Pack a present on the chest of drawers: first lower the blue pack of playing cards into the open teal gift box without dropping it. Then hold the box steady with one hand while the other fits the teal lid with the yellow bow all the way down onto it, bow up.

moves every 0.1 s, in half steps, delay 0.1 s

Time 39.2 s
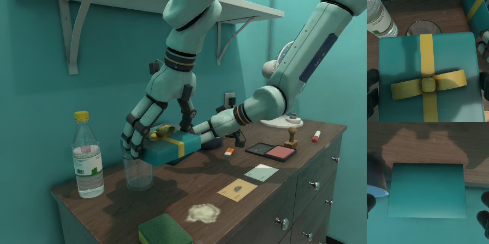C515 R505561434428550548443496418147t500415677i515584678m485584678e603453383 L484542382473593526570500571133t500580677i515424678m485424678e530437289

R488500505
R477502510
R469504517
R469502520t500501500i500499500m500499500
R472502517t500504500i500495500m500496500
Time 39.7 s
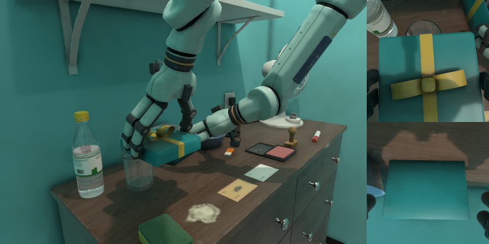C515 R501561436428550548443496418147t500415677i515584678m485584678e601455382 L484542382473593526570500571133t500580677i515424678m485424678e530437289

R479500513t500508500i500492500m500492500
R488500508t500510500i500490500m500490500
Rt500509499i500490499m500490499
R500500500t500494499i500490499m500490499
Rt500496500i500501500m500500501
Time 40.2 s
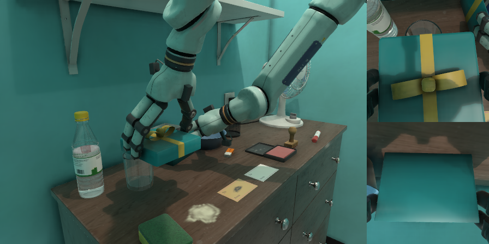C515 R496562439428550548443496418128t500424677i515573678m485574678e598458382 L484542382473593526570500571133t500580677i515424678m485424678e530437289

R501498501t500503502i500501501m500500501
Rt500510503i500497502m500497502
R501500501t500515502i500489501m500489501
Rt500512501
R505500493
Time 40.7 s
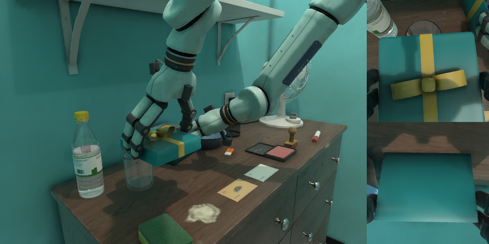C515 R496561440428550548443496418126t500423677i515571679m485572679e598458383 L484542382473593526570500571133t500580677i515424678m485424678e530437289

R508500485i500492501
R516500470
R522500456
R527500449
R528498448
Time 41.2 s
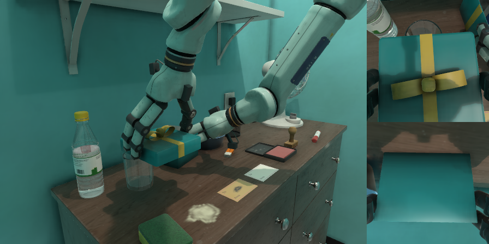C515 R500562432428550548443496418125t500423677i515570678m485571679e599455381 L484542382473593526570500571133t500580677i515424678m485424678e530437289

R526498448e509478489
R524500452e508482491
R519500464e505486490
R513500478t500508502i500494501m500493501e502492493
R503500489t500503500i500498500m500498500e500496497
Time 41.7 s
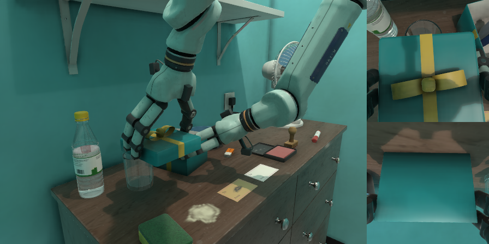C515 R507561421428550548443496418125t500423677i515570678m485571679e600450377 L484542382473593526570500571133t500580677i515424678m485424678e530437289

Rt500499500i500501500m500501500e499500499
hold
Ri500501500m500501500
Rt500500501i500501500m500501500
Rt500498500i500503500m500503500
Rt500495500i500509500m500507500
Rt500495500i500509500m500507500
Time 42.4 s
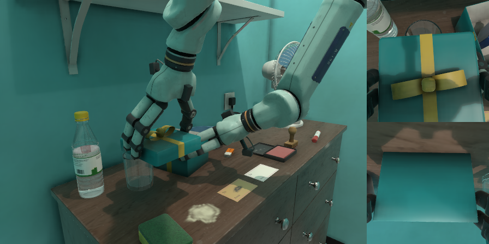C515 R507561420428550548443496418132t500419677i515573678m485575678e600450377 L484542382473593526570500571133t500580677i515424678m485424678e530437289

Rt500498500
Rm500502500
hold
Rt500501500
hold
R500502500 L501498501
R500510500 L501498513500498500500
R501522499 L501500528503494500500
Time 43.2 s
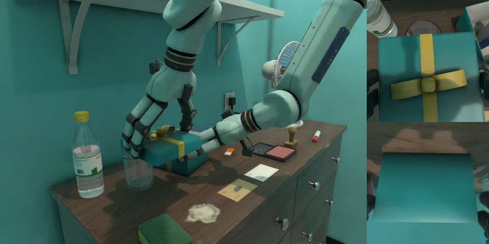C515 R507562420428550548443496418142t500417677i515582678m485581678e600450377 L484542382473593526570500571133t500580677i515424678m485424678e530437289

R500538500 L503502557506488500500
R500548500t500502500i500499500m500499500 L503502581506484500500e509540561
R500544500t500505500i500495500m500495500 L506502599506482500500e516554577
R500530500t500508500i500492500m500492500 L508504608507480502500e524562583
R500514500t500510500i500490500m500490500 L525506606507484502500
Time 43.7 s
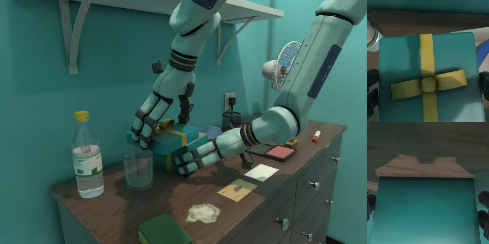C515 R507572420428550548443496418135t500421677i515578678m485578678e596457379 L484543401470592526560497580133t500580677i515424678m485424678e532445302

Rt500497500i500490500m500490500 L540510599504490502500
Rt500497500i500501500m500499500 L545512580503496503500
Rt500502502i500500501m500499501 L543512563
Rt500510502i500499501m500498501 L530508543
Rt500511502i500493501m500493501 L518508529
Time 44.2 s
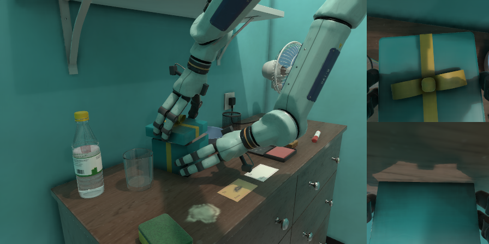C515 R507573420428550548443496418130t500421677i515573679m485574678e596458380 L494546423467591526555496583133t500580677i515424678m485424678e541461321

Ri500493501m500492502 L508504515
Rt500510501i500490501m500489501
hold
L500500500501500499500
Ri500493501
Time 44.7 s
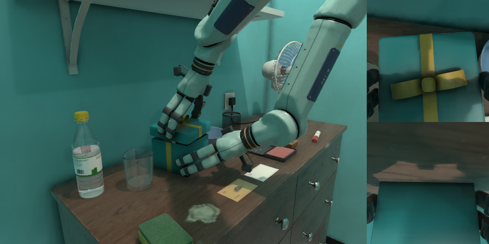C515 R507573420428550548443496418125t500424677i515571679m485572678e596458380 L496546426467591527555495583133t500580677i515424678m485424678e543464324

hold
L499506499
L499512499
L499514501500498500500
L500512506
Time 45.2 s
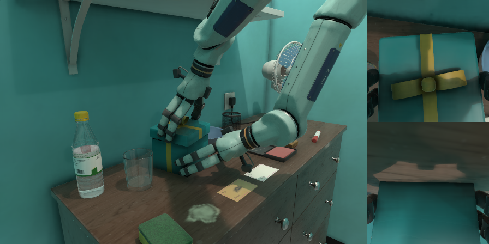C515 R507573420428550548443496418125t500424677i515571679m485572678e596458380 L495548426468591527555495583133t500580677i515424678m485424678e542465324

L500508508
L498504507
L498502507494500500500
L500506506492500500500
L500510506492500500500
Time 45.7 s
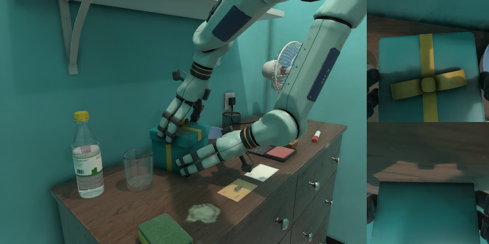C515 R507573420428550548443496418125t500424677i515571679m485572678e596458380 L495550428468591524554497584133t500579677i515424678m485424678e543469326

L500512503493500498500
L500516500
L500522497
L500520497
L500518500
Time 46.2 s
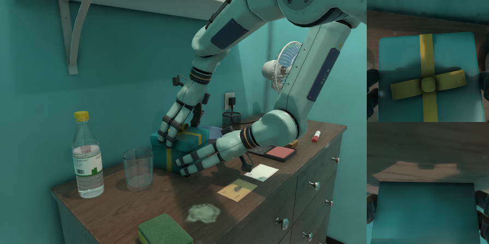C515 R507573420428550548443496418125t500424677i515571679m485572678e596458380 L495554428469593521554500584133t500579677i515424678m485424678e543475330

L500514500
L500510500
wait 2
R501498499t500507501i500495500m500494501 Lt500494501i500507501m500507501
Rt500502500i500498500m500498500 L500502500t500498501i500502501m500502501
Rt500499500i500501500m500501500 Lt500500501i500500501m500500501
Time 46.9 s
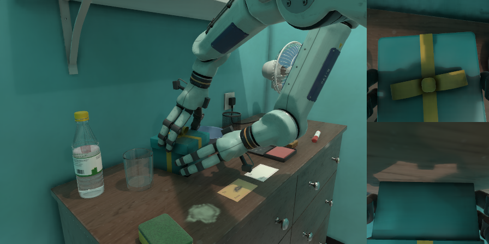C515 R507573420428550548443496418126t500423676i515571678m485572678e596458380 L495557428468593520554500584137t500582677i515423678m485423678e543476330

L500502500t500500501i500499500m500499500
Ri500501500m500501500
R504500499t500500501i500501500 L500498500t500500499i500499500m500499500
R512498492t500498500i500503500m500503500 L501490499t500502500i500497500m500497500
R524494484t500494500i500508500m500507500 L504478496t500506500i500492500m500492500
R540490475t500492500i500511500m500511500 L509460492t500507500i500491500m500491500
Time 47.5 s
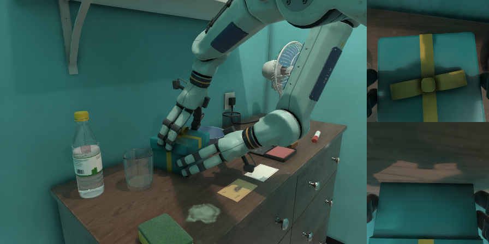C515 R509573419428550548443496418132t500420677i515574679m485576678e596458380 L495556428469593521554500584142t500584677i515420678m485420678e543476330

R553484469 L509448486t500506500i500492500m500492500
R563476471m500504500 L510448475
R568470477 L509454459i500499500m500499500
R570464483 L506460444
R569460487t500501500 L502468431e486420440
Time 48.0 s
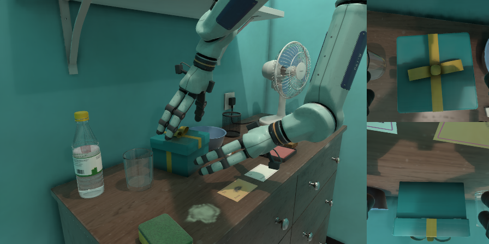C515 R524567412428550548443496418150t500413677i515585678m485585678e603450379 L498544421468593521554499584152t500592677i515410678m485410678e544463324

R556466490 L502470418
R540478494 L501470411
R521488497 L502470415
L501474424
L502482442
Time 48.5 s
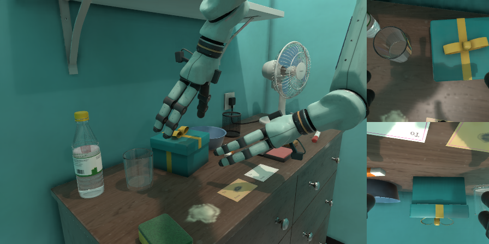C515 R535560410428550548443496418149t500414677i515585678m485585678e613441379 L499536400468592522555499584152t500592677i515410678m485410678e542442306

L501488462
L501494483
L500498494
hold
hold
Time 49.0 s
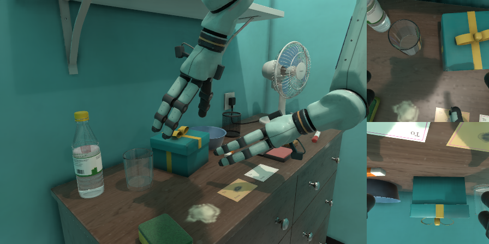C515 R535560410428550548443496418149t500414677i515585678m485585678e613441379 L499534392469593521554499584152t500592677i515410678m485410678e542435298

hold
hold
hold
hold
hold
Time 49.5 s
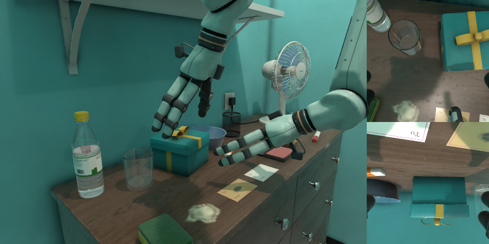C515 R535560410428550548443496418149t500414677i515585678m485585678e613441379 L499534392469593521554500584152t500592677i515410678m485410678e542436298

hold
hold
hold
hold
hold
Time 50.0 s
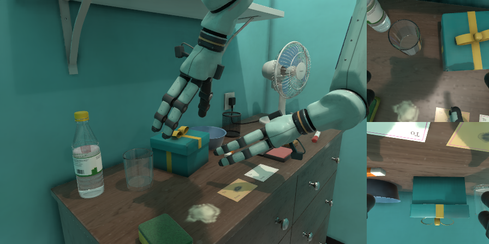C515 R535560410428550548443496418149t500414677i515585678m485585678e613441379 L499534392469593521554500584152t500592677i515410678m485410678e542436299

done
